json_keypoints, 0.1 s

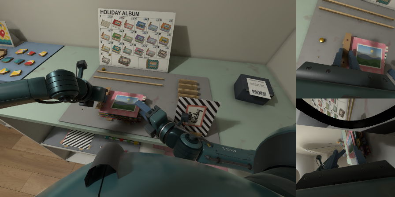R 390 -66 88, 89 41 -19, -10 -22 -97, 47. L 492 76 81, 51 -24 -82, -42 -91 0, 20. Base. Head -14 49. Camera 105 -19 471, 64 -16 -75, -25 -97 0
{"right": {"points": [282.9, -114.6, 110.0, 393.7, -58.6, 120.0, 386.8, -73.1, 55.1]}, "left": {"points": [430.4, 103.9, 179.5, 483.8, 57.5, 80.5, 500.6, 93.5, 80.7]}, "base": [0.0, 0.0, 0.000], "head": [-0.248, 0.849]}

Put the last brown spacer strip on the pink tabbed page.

{"right": {"points": [282.9, -114.5, 109.9, 393.7, -58.5, 120.0, 386.7, -72.9, 55.1]}, "left": {"points": [426.8, 98.7, 175.7, 485.0, 60.8, 77.3, 493.5, 78.9, 77.4]}, "base": [-0.1, 0.2, 0.000], "head": [-0.246, 0.847]}
